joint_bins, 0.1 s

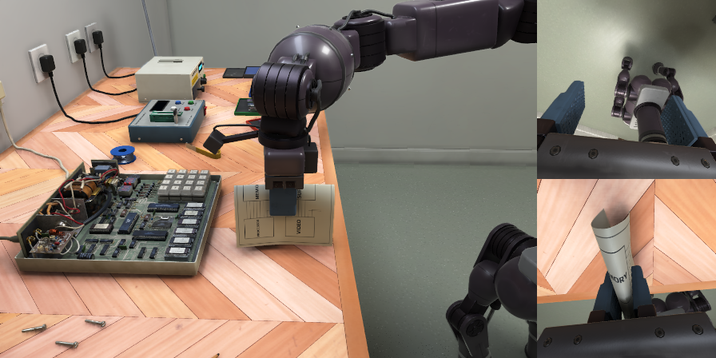R joints 111 33 -67 61 -99 91 -112, 825 -9 878, 0 -1 -100, -27 -96 0, 16. L joints 101 90 -39 136 -65 102 -105, 510 242 1068, 0 0 -100, 0 -100 0, 94. Torso joints 104. Camera 1008 540 1229, -25 -85 -47, -96 29 -1

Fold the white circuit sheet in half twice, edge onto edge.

129 128 128 128 128 129 128 20 128 128 128 128 128 128 128 255 128
